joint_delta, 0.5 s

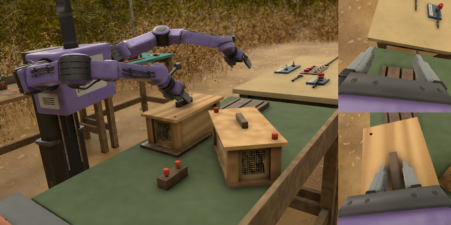R joints 101 18 73 99 87 32 -5, 483 155 172, 18 73 -66, 97 -23 1, 38. L joints 120 56 42 65 38 84 66, 603 664 224, 18 75 -63, 97 -24 0, 92. Torso joints 746. Base. Camera 1011 -995 528, -44 84 -31, 89 44 -8

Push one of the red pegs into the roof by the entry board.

R556570499559474519575500 L502500499503498502500500 B500500500
